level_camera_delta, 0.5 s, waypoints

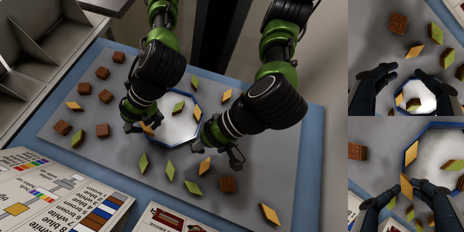R -84 499 210, 0 100 0, 86 0 51, 19, tips 0 -18 145, 12 17 146, -12 20 147. L 102 492 144, 0 100 1, -97 0 -25, 34, tips 0 26 146, 12 -25 146, -12 -25 146. Base. Camera 587, 0 90 44, 100 0 0

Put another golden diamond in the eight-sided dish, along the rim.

R508503502500508500485t500504499i500499500m500497499 L505498490499490499499t500500500i500500500m500500500 B500500500
